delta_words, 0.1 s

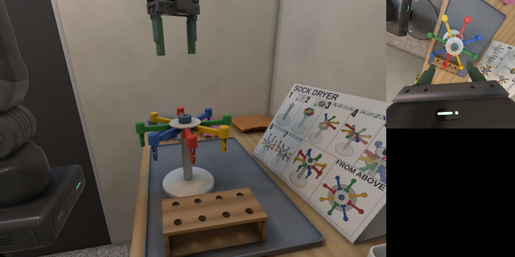R -38 -1 521, 0 100 0, 77 0 63, 78. Base. Camera 396, -1 36 93, 100 4 0

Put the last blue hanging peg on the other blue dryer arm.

R right 14 down 1 away 12 tipaway 0 open 32
